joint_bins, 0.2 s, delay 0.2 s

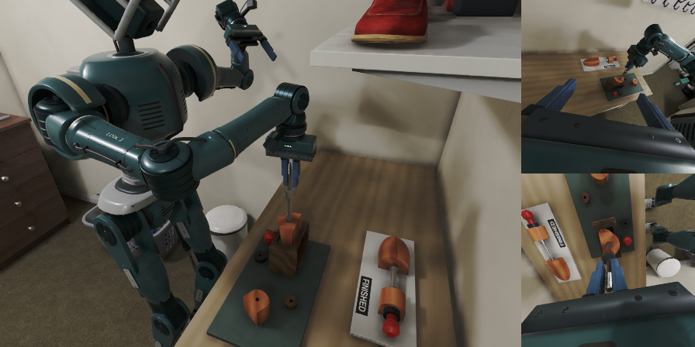R joints 83 10 -76 83 -99 101 157, 475 10 275, 2 1 -100, -100 -7 -2, 13. L joints 2 72 73 144 -61 96 32, 257 285 509, 72 -41 -56, -44 -89 10, 110. Torso joints 481. Base. Camera 698 -606 686, -38 77 -51, 90 43 -3

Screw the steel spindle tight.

131 128 124 127 131 125 50 45 128 128 128 128 128 128 128 255 128 128 128 128
